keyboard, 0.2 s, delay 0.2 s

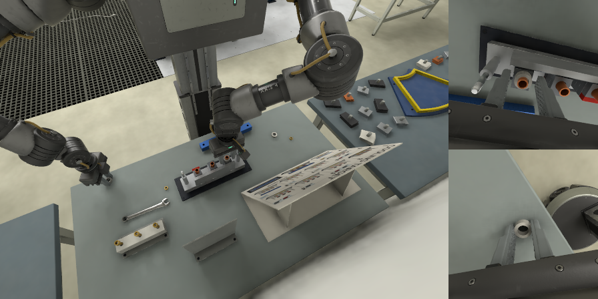R -467 727 320, 0 100 0, -6 0 100, 24. L 2 648 370, 0 100 0, -90 0 -43, 38. Base. Camera 741, -1 85 53, 100 1 0

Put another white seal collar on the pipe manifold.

R> r8 x24 L> r7 w1 z4
